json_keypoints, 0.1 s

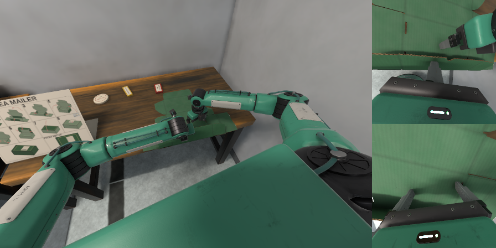R 561 -298 795, 0 0 -100, 23 -97 0, 109. L 490 -192 841, 35 -31 -89, -24 -94 23, 0. Base. Head -24 52. Camera 120 -33 1445, 56 -25 -79, -41 -91 0
{"right": {"points": [560.8, -297.7, 914.8, 545.8, -235.0, 794.8, 575.7, -360.7, 794.9]}, "left": {"points": [447.9, -155.8, 946.8, 487.4, -201.9, 842.8, 492.2, -183.0, 838.2]}, "base": [0.0, 0.0, 0.000], "head": [-0.417, 0.907]}

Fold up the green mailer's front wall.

{"right": {"points": [559.8, -296.3, 902.6, 544.3, -235.5, 781.4, 574.7, -361.9, 783.9]}, "left": {"points": [432.2, -122.5, 980.7, 464.9, -163.8, 872.4, 469.2, -144.7, 868.3]}, "base": [0.1, -0.1, 0.000], "head": [-0.415, 0.906]}
